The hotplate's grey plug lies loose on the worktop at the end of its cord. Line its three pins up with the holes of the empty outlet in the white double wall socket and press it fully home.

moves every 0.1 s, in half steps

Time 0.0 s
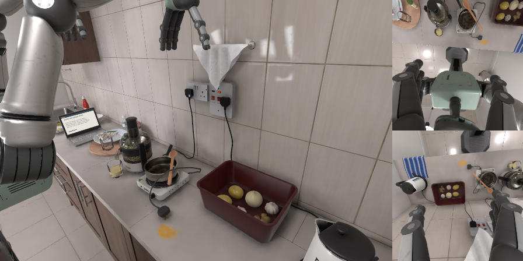C524 R493502406499600500425500567126t500425645i523574647m500574647r477574647e418479384 L396490441500600499574499433126t500576645i523426647m500426647r477426647e319472449

R496498498 L496498498
R500504494496502498500t500503500i500496500m500496500r500496500
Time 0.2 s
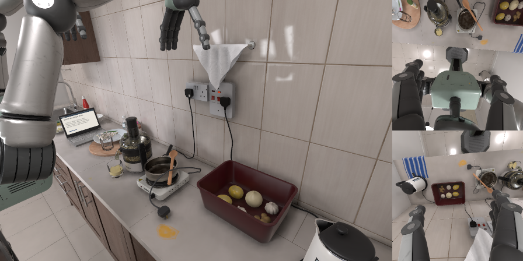C524 R493502406500600499426500567126t500425645i523574647m500574647r477574647e418479384 L396490441500600499574499433126t500576645i523426647m500426647r477426647e319472449

R509512486488506495500t500507500i500493500m500493500r500493500 L496500500
R519522477480512493500t500510500i500490500m500490500r500490500
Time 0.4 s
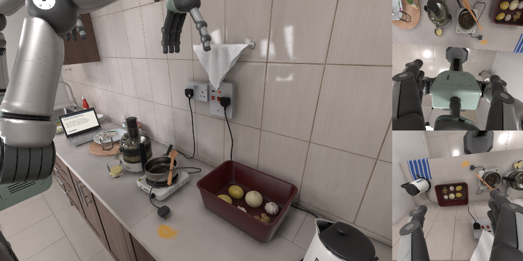C524 R494503405501600496427503568124t500428645i523570647m500570647r477570647e418479385 L396490440500600499574500433126t500576645i523426647m500426647r477426647e319472449

R530532470473516490500t500511500i500490500m500490500r500490500
R534536464467518490500t500509499i500490499m500490499r500490499
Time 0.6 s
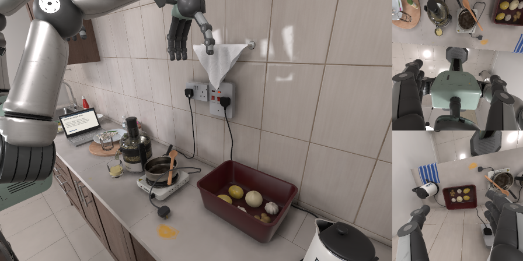C524 R498507401504599486431513571111t500434646i523563647m500563647r477563647e418482389 L396490441500600499574499433126t500576645i523426647m500426647r477426647e319472449

R536532460466518492500t500507499i500490499m500490499r500490499
R536530458466520494500t500506500i500489500m500489500r500489500
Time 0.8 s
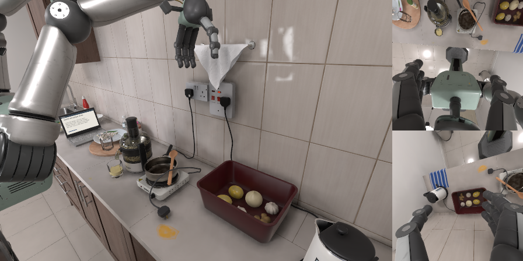C524 R502511397505596473437524574100t500439645i523557647m500557647r477557647e420485395 L396490441500600499574499433126t500576645i523426647m500426647r477426647e319472449

R533526456468520494500t500506500i500489500m500489500r500489500
R531522456468520494500t500507500i500489500m500489500r500489500
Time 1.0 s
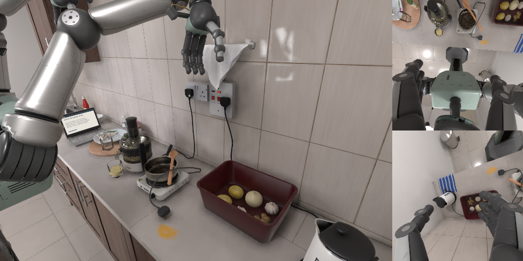C524 R507514391504591458445537575088t500443645i523549647m500549647r477549647e423489400 L396490441500600499574499433126t500576645i523426647m500426647r477426647e319472449

R525518455468520494500t500508500i500489500m500489500r500489500
R520514457466520496500t500509500i500495500m500495500r500495500 L496498498
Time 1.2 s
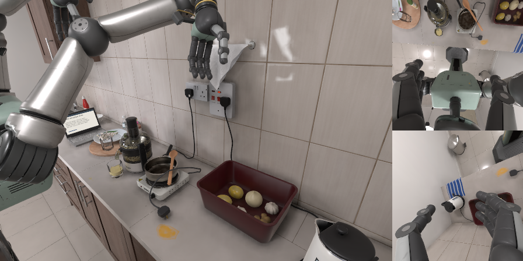C524 R510516386502585447451547574078t500447645i523542646m500542646r477542646e426494404 L396490441500600499574499433126t500576645i523426647m500426647r477426647e319472449

R514512459466520496500t500510500i500495500m500495500r500495500
R508508462466518496500t500510500
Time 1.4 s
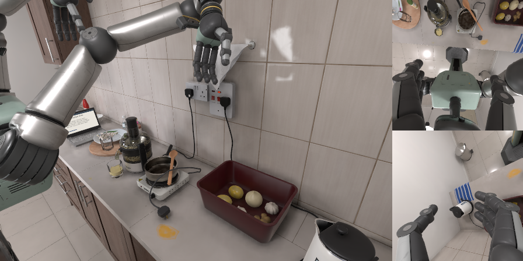C524 R512518381499578437457557571071t500452645i523541646m500541646r477541646e429500408 L396490441500600499574499433126t500576645i523426647m500426647r477426647e319472449

R504504462466518496500t500503500i500497500m500497500r500497500
R498502464466520496500t500516498i500489499m500489499r500489499
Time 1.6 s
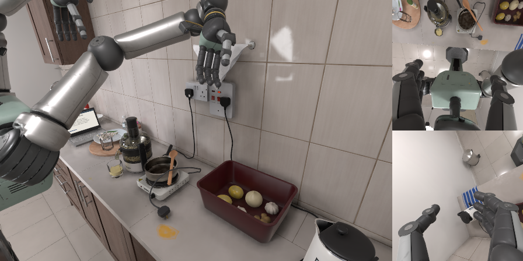C524 R513518377495569428463566565066t500455645i523539646m500539646r477539646e432505412 L396490441500600499574499433126t500576645i523426647m500426647r477426647e319472449

R494500466466520498500t500500499i500499500m500499500r500499500
R488496469468520498500t500502499i500502500m500502500r500502500
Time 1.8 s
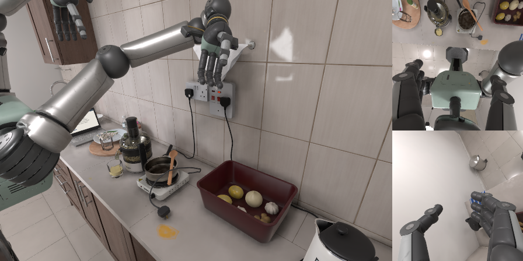C524 R512518374490559420468574559057t500460645i523535646m500535646r477535646e434512416 L396490441500600499574499433126t500576645i523426647m500426647r477426647e319472449

R484494471468520498500t500499500i500504500m500504500r500504500
R479494477468520496500i500503500m500503500r500503500
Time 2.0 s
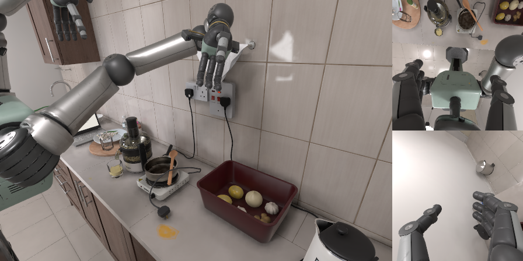C524 R511517371485552416472579554061t500459644i523538646m500538646r477538646e436518419 L396490441500600499574500433126t500576645i523426647m500426647r477426647e319472449

R473494480466520498500
R467492484466522498500
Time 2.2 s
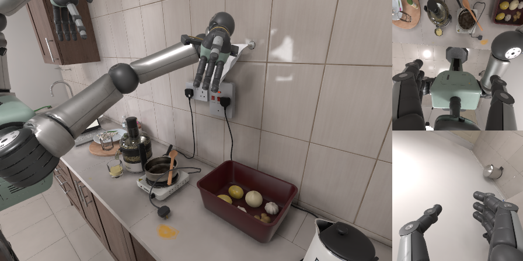C524 R508516369480542411477586546061t500459645i523539646m500539646r477539646e438526421 L396490441500600499574500433126t500576645i523426647m500426647r477426647e319472449

R463492488468522498500
R456492491468520498500
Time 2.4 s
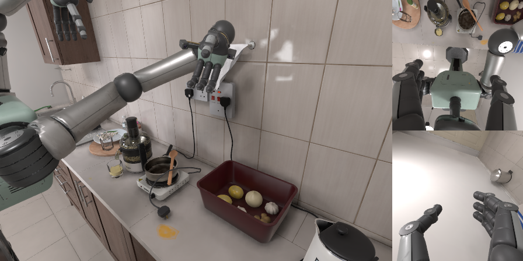C524 R503515367471528409482592534061t500460645i523539646m500539646r477539646e439534424 L396490441500600499574499433126t500576645i523426647m500426647r477426647e319472449

R452492497468520498500
R446492503468522496500
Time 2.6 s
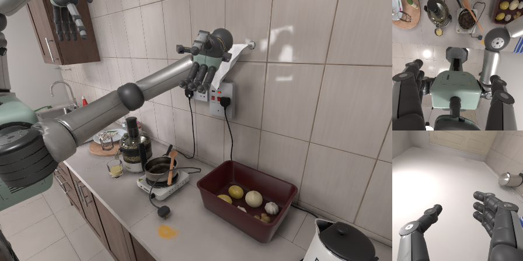C524 R499514367466520408484595527061t500460645i523539646m500539646r477539646e439542426 L396490441500600499574500433126t500576645i523426647m500426647r477426647e319472449

R441492509466524496500
R439494515468522496500
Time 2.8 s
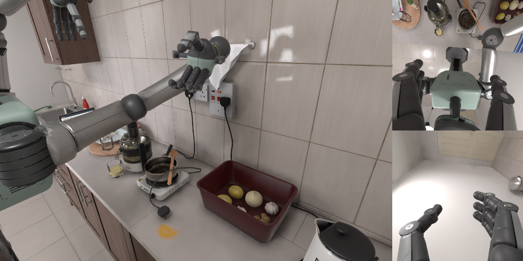C524 R492513369457507410488598513061t500460645i523539646m500539646r477539646e440553427 L396490441500600499574499433126t500576645i523426647m500426647r477426647e319472449

R435496518468522496500
R431498522468524496500
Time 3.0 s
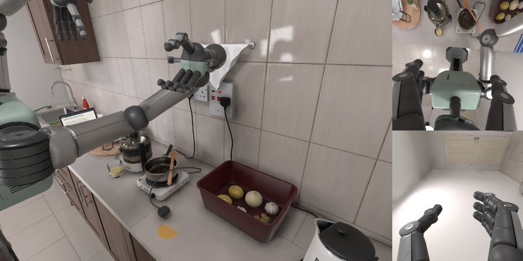C524 R486513370452500413490599505061t500460645i523539646m500539646r477539646e440563426 L396490441500600499574499433126t500576645i523426647m500426647r477426647e319472449

R430500526470524494500
R432502532470524494500
